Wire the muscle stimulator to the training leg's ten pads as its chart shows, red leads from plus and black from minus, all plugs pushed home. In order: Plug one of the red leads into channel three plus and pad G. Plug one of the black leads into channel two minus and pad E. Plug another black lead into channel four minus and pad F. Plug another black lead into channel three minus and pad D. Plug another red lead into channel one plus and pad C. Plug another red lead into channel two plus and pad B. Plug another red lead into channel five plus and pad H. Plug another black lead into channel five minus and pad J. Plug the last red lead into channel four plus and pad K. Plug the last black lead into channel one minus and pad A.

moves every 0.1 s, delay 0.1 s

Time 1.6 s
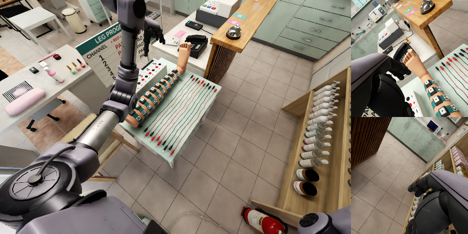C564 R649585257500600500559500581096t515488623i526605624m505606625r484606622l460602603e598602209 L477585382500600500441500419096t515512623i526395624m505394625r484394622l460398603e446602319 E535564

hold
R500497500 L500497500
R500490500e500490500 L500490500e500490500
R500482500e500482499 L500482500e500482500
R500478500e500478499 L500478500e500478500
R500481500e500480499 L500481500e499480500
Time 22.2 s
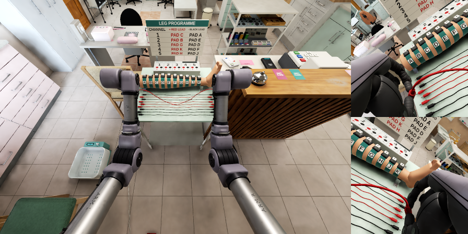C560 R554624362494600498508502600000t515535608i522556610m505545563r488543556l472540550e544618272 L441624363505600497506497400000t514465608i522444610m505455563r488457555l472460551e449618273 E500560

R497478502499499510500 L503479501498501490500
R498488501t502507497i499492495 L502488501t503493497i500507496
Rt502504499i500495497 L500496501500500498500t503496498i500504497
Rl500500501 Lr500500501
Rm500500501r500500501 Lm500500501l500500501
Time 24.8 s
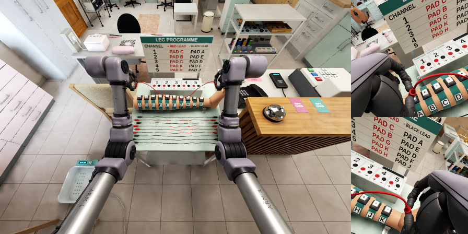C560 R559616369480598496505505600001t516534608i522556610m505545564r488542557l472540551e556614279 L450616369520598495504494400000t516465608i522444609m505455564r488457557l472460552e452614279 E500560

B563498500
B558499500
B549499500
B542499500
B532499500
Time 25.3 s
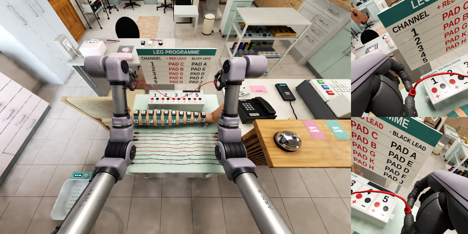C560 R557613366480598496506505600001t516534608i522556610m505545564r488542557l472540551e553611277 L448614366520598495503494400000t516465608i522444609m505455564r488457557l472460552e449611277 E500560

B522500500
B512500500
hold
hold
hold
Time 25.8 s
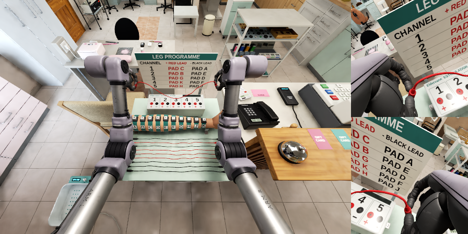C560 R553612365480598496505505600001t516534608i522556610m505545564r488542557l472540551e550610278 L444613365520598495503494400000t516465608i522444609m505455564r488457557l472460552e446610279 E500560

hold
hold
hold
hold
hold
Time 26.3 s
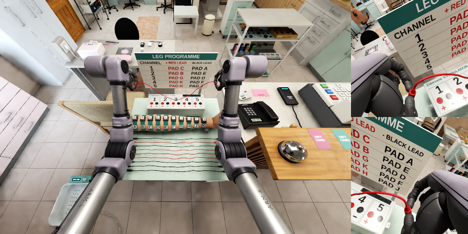C560 R553612365480598496505505600001t516534608i522556610m505545564r488542557l472540551e550610278 L444613366520598495503494400000t516465608i522444609m505455564r488457557l472460552e446611279 E500560

hold
Lt500496498m500500501
R497501498500500501500t500506498i499494497m500500501l500499501 L504502501500500499500t500494497i499505498
R490504495499499505500t500510496i499491495 L512506502500500496500t501491496i499508496
R483508490498499508500t501510496m500500499l500501500 L523512504499501492500m500500499
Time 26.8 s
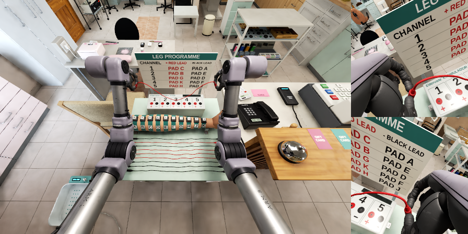C560 R552612365480598496506505600001t515535608i522556610m505545564r488542557l472540552e549611278 L444613366520598495503494400000t515465608i522444609m505455564r488457557l472460552e446611279 E500560

R476512486497499512500i499490494r500501499l500501499 L532517506499502488500t502490495i499509495r500500499l500500499
R470514483496498515500 L540520508499502486500
R466516481496498516500t503510495i499489493 L545523508499502484500t502489495i499510495m500500499
R466515481496498516500t503512494i499487492 L546523509499502484500t503487494i499512493
R470514483496498515500t504515493i499485490 L546524509499501484500t503485492i499514491
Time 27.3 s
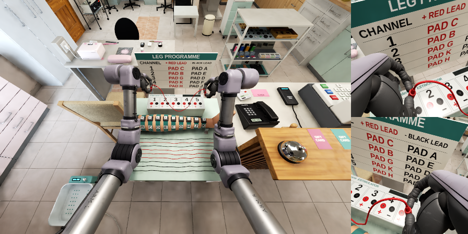C560 R536619356457590490501512599000t514535608i522556610m505545563r488543556l472540551e547619272 L465623369543590492498492400000t514464608i522444610m505455563r488457556l472460551e451613277 E500560

R475512486497498513500t504517492i499484489 L548527509499501483500t504483490i499516489
R481509489498499509500t504519490i498482487 L546530509499501484500t504481489i499518488
R487506493499499506500 L540533508500501487500t504480488i498519486
Rt504513493i499486490m500501499r500500499l500500499 L532537507500501492500
R499500500499500501500t504509496i499490493 L523540504500500496500
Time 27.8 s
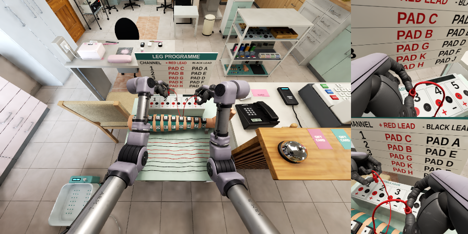C560 R525623350443581485496515599000t513536608i522556610m505545563r488543556l472540551e543626266 L487636373563576488493490401000t514464609i522444610m505455563r488457556l472460551e457614275 E500560

R500500500 L513536503
L506529501
R500500500 L501520501
L500512500
L499505500t504485492i499514491m500500499r500499499
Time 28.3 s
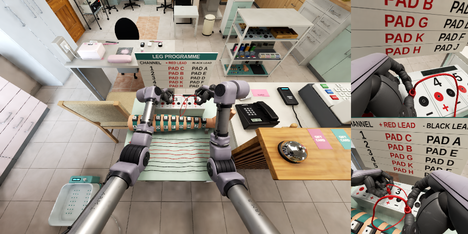C560 R525623350442580485496516599001t515535609i522556610m505546562r488543555l472540550e543626266 L495653375566574488493490401000t514464608i522444610m505455563r488457556l472460551e459614275 E500560

Lt503490495i499510494l500499499
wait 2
Lr500501500
hold
L501499500
hold
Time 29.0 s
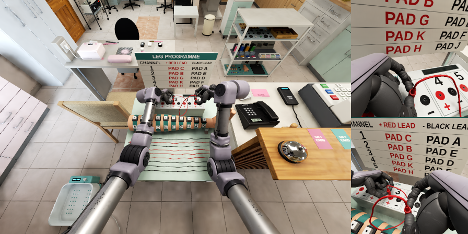C560 R525623350442580485496516599001t515535609i522556610m505546562r488543555l472540550e544626266 L494654375566574488493490401000t515464609i522444610m505455562r488457555l472459550e459614275 E500560

hold
hold
L499500499499500500500
L499501499498500500500
L499503500
L500503500499500499500
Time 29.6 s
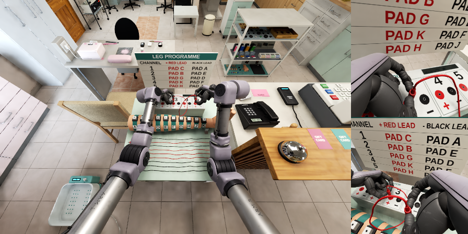C560 R525623350442580485496516599001t515535609i522556610m505546562r488543555l472540550e544626266 L494654374566574487493489401000t515464609i522444610m505455562r488457555l472459550e459614275 E500560

L500504500
L500504500
L500504500
L500504500
hold
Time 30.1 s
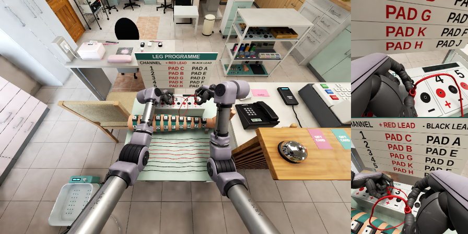C560 R525623350442580485496516599001t515535609i522556610m505546562r488543555l472540550e544626266 L494656374567573486493488401000t515464609i522444610m505455562r488457555l472459550e458613275 E500560

hold
Lt502490495m500500501l500501501
Li499511493
Lt503486493i499514491
L501503499t503484492i499515490
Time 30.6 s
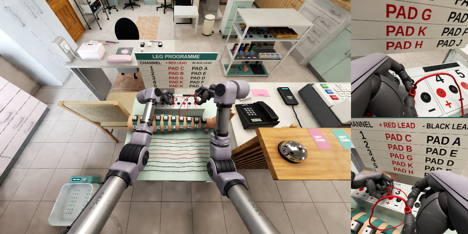C560 R525623350442580485496516599001t515535609i522556610m505546562r488543555l472540550e544626266 L494656374567573487493488401000t515464609i522444610m505455563r488457555l472460551e458613275 E500560

L501505498t504482490i499517488
L501506498t504480489i499518487
L500507498t504479488i499519486
L500508498
L500508497
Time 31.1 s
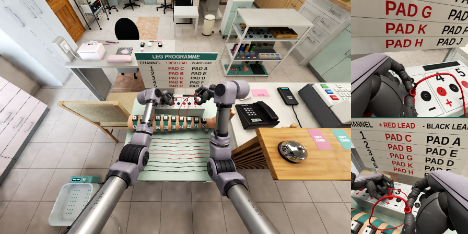C560 R525623350442580485496516599001t515535609i522556610m505546562r488543555l472540550e544626266 L494657374567573487493488401000t515464609i522444610m505455563r488457555l472460551e458614275 E500560

L501510497
L501511496
L500512496
L500512496
hold
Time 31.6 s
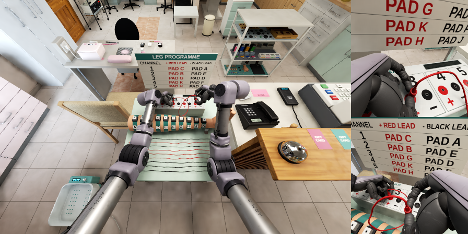C560 R525623350442580485496516599001t515535609i522556610m505546562r488543555l472540550e544626266 L494659374567573487493489401000t515465609i522444609m505455563r488457555l472460551e458614275 E500560

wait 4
L501508496
L501509496
L501510495
L501511495t505479487i499518489
hold
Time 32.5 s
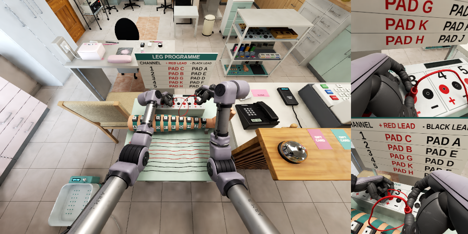C560 R525623350442580485496516599001t515535609i522556610m505546562r488543555l472540550e544626266 L494660374566574488493489401000t514464609i522445609m505455563r488457555l472460551e458614275 E500560

hold
hold
L501511494
hold
L501512494
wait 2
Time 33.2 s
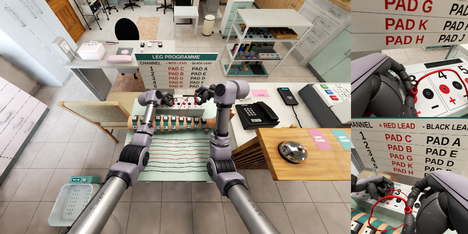C560 R525623350442580485496516599001t515535609i522556610m505546562r488543555l472540550e544626266 L494660374565575488493490401000t515465609i522445609m505455563r488457555l472460550e459614275 E500560

Lt504480488
L500509493t502490495i499509495
L500507493t501500500i500501500
L501504494t500501500i500499500
L501502494t500502500
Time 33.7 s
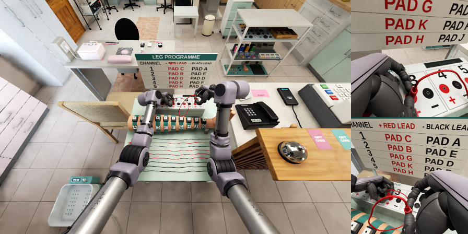C560 R525623350442580485496516599001t515535609i522556610m505546562r488543555l472540550e544626266 L494660374565575488493490401000t514464609i522444610m505455563r488457555l472460551e459615274 E500560

L501502495t500503500i500500499l500500499
L501501497499500499500t500503500i500501499
L502499498498500501500t500505500i500497499m500500501r500501501l500501500
L502495498496500503500t500505500i500495499m500501505r500501505l500502504
L503492498496501504500t501504500i501495499m500500506r500501505l500501506
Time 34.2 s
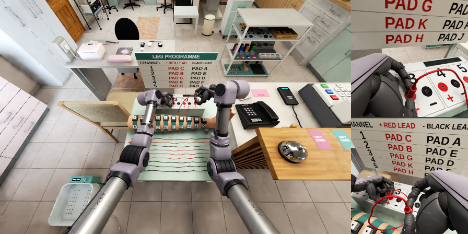C560 R525623350442580485496516599001t515535609i522556610m505546562r488543555l472540550e544626266 L494659373565575485493487401007t514469609i522438610m505455563r488458556l472461550e459615274 E500560

L502491499496501503500m500500506r500501505l500501506
L501494500498500502500i500499500m500500506r500501505l500501505
L500497500499500501500t500500499i500501500m500501505r500501505
Lr500501504l500500502
hold
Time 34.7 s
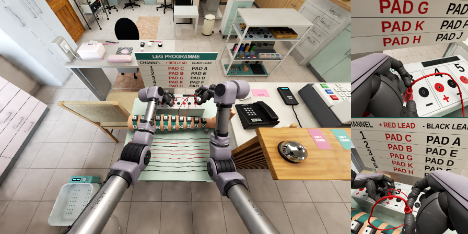C560 R525623350442580485496516599001t515535609i522556610m505546562r488543555l472540550e544626266 L495656372562577482493482402011t515472608i523435609m505456573r489460564l473463558e460612276 E500560

L500501501m500500501l500500501
L500505504501500501500
L500507507502500501500
L500505505502500501500
hold
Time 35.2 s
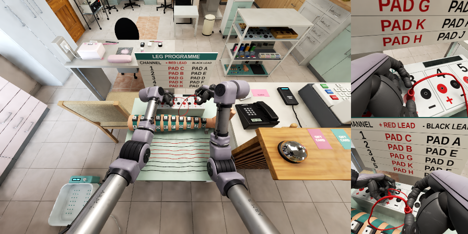C560 R525623350442580485496516599001t515535609i522556610m505546562r488543555l472540550e544626266 L495658374561577483493483402011t515472608i522436609m505457574r489460566l473462559e460610277 E500560

L500501500
hold
Lt500499500i500501500
Lt500496500i499504500
L500500499
Lt500496500i499504500
Li499504500
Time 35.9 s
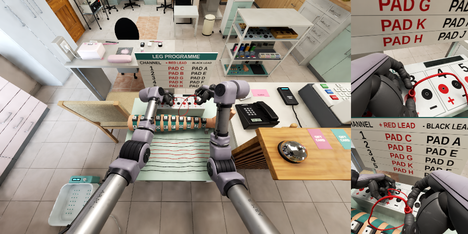C560 R525623350442580485496516599001t515535609i522556610m505546562r488543555l472540550e544626266 L495659374561578483493484402007t515470608i522438609m505457574r489460566l473462559e460610277 E500560

Lt500498500i499504500
Lt500498500i499504500
Lt500497500i499505500
Lt500500499i500501499
Lt501497498i500503497m500500498r500500498l500500498
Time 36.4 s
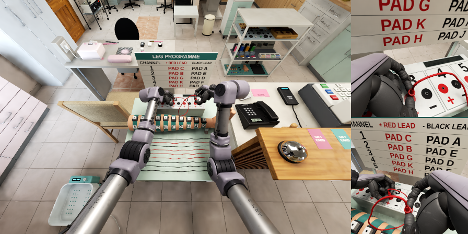C560 R525623350442580485496516599001t515535609i522556610m505546562r488543555l472540550e544626266 L495659374561578483493484402001t515466608i522444610m505457574r489460566l473462559e460610277 E500560

Lt501493496i499506495m500500497r500500497
Lm500500497l500500497
Lt501493497i499508496m500500497r500500497
Lm500500497r500500497l500500498
Lm500500497l500500498
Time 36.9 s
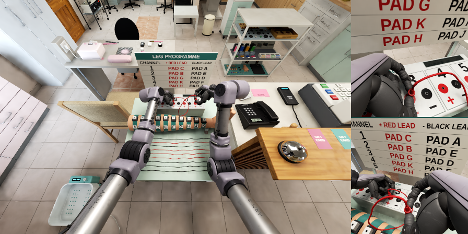C560 R525623350442580485496516599001t515535609i522556610m505546562r488543555l472540550e544626266 L495659374561578483493484402000t515465607i522444609m505456570r489460562l473462556e460610277 E500560

Lt502491497i499510495m500500497r500500497l500500498
L500502500t503485493i499515490m500500497r500499497l500500498
L500504499t504481490i499518487m500500497l500499498
L500506498t504480490i499519487m500500497r500499498l500499498
L500508497r500499499
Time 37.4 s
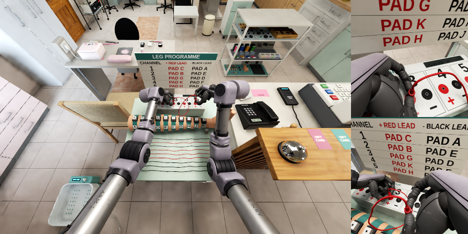C560 R525623350442580485496516599001t515535609i522556610m505546562r488543555l472540550e544626266 L495659374561578484493484401000t515465608i522444609m505456565r488459558l473462553e460610277 E500560

L500509496m500499498r500499499l500499499
L500510496r500499499l500499499
L500509496
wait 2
L500508496t502489495i499510494
R499501499500499500500 L500506496t500499500i500501500
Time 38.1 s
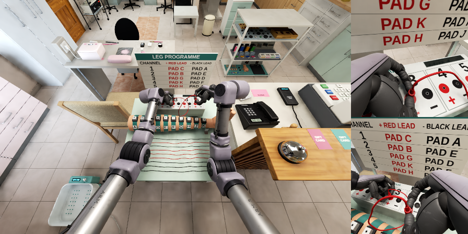C560 R525623350442580485496516599001t515535609i522556610m505546562r488543555l472540550e544626266 L495659374561578484493485401000t515465608i522444609m505455563r488458556l472461551e460611277 E500560

R495503502501496501500 L500505496t500501500i500499500
R490506505501493502500 L500503496
R486508508502490502500 L500500497t500502500i500500499
R481510510503487502500 L500497498t500502500i500500499
R478512510503485503500 L501492499t500505500i500498499
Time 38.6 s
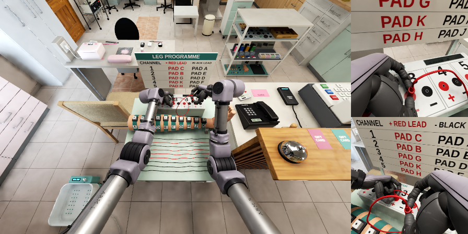C560 R520626353442579480484513598001t515535609i522556610m505546562r488543555l472540550e544624267 L494660373561578483494484402003t515466608i522440610m505455563r488458556l472461551e460611276 E500560

R476514509503484504500t504511495i499487491l500500501 L501486499t500503500i500498499
R476516500503484503500t504514494i499486490m500499501 L500478499
R477519487503486502500t504516492i499484488 L498471496i500499500m500500501r500500501l500500501
R483521473502491502500t503515492i499485489 L493463486i500499500m500501505r500501505l500501504
R491521465t503510496i499489493m500500499l500500499 L489461474499500501500m500502507r500502506l500502505
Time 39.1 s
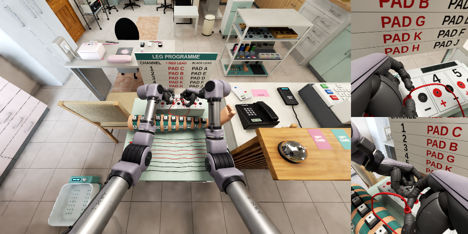C560 R508635351446578468457507590000t515535609i522556610m505545563r488543555l472540551e541621270 L494649372561578484494484401008t515470608i522438609m505455564r488458557l472461552e461613275 E500560

R496522471 L486461466499500502500m500501507r500502507l500502505
R498523482t503512495i499487492 L484461464m500500506r500501505l500501504
R500518493t503511495i499488492 L485467467499500501500
R500512497t502510496i499489493 L487473471r500500502
R500506499 L490479477499501501500m500500501l500500501
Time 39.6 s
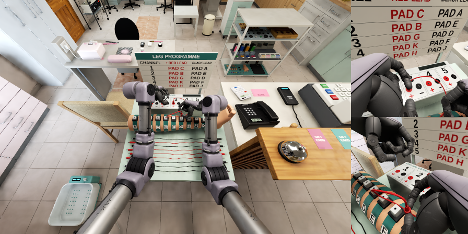C560 R507645340445577468456507590000t516535609i522556610m505545562r488543555l472540550e538631258 L486629355559579484496484401008t515470608i522437609m505457573r489460565l473463559e463623266 E500560

R500502500m500500501 L493485485
L497492493
L499497497
hold
hold
R500500501499500499500
